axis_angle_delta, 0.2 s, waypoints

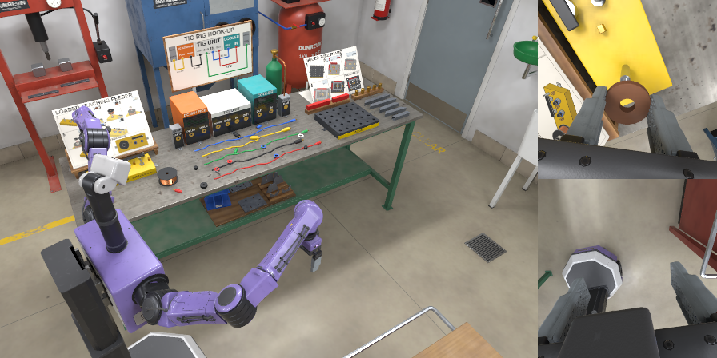R 516 -403 1123, 0 0 -100, 0 -100 0, 94. L 229 735 1026, 0 0 -100, -73 -69 0, 47. Base. Camera -111 -973 2197, 48 58 -65, 77 -64 0

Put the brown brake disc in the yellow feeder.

right position: 0.0 0.0 0.0
left position: 0.2 0.3 -4.5; rotation: -0.81 -0.59 -0.09 0.5; gripper: 3.7
base: 0.0 0.0 0.0
